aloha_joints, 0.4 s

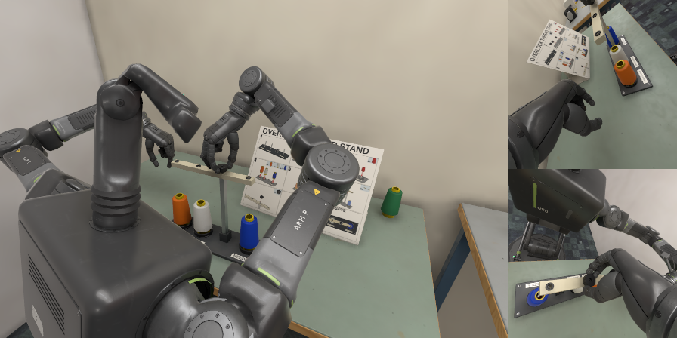R joints 121 -2 -72 65 137 -104 -72, 401 100 1006, 0 0 -100, -91 40 0, 22, tips 15 28 125, 24 65 126, 6 65 126, -10 40 66, -21 39 59. L joints 55 97 -23 107 127 -78 -45, 405 401 908, 0 0 -100, -50 87 0, 17, tips 15 -25 124, 15 -70 126, 6 -43 74, -9 -40 66, -21 -39 59. Torso joints 125. Base. Camera -30 -364 1333, 68 56 -47, 64 -77 1
[0.963, 1.697, -0.407, 1.861, 2.211, -1.365, -0.791, 0.17, 0.015, -0.025, 0.124, 0.015, -0.070, 0.126, 0.006, -0.043, 0.074, -0.009, -0.040, 0.066, -0.021, -0.039, 0.059, 2.114, -0.041, -1.254, 1.136, 2.384, -1.819, -1.260, 0.23, 0.015, 0.028, 0.125, 0.024, 0.065, 0.126, 0.006, 0.065, 0.126, -0.010, 0.040, 0.066, -0.021, 0.039, 0.059, 0.125, 0.000, 0.000, 0.000]

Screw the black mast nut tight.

[0.962, 1.697, -0.408, 1.863, 2.210, -1.363, -0.791, 0.17, 0.015, -0.024, 0.124, 0.015, -0.069, 0.125, 0.006, -0.044, 0.074, -0.010, -0.040, 0.065, -0.021, -0.039, 0.059, 2.131, 0.100, -1.293, 1.335, 2.347, -1.552, -0.924, 0.05, 0.017, 0.046, 0.119, 0.023, 0.056, 0.123, 0.006, 0.057, 0.122, -0.009, 0.040, 0.061, -0.020, 0.039, 0.056, 0.126, 0.000, 0.000, 0.000]
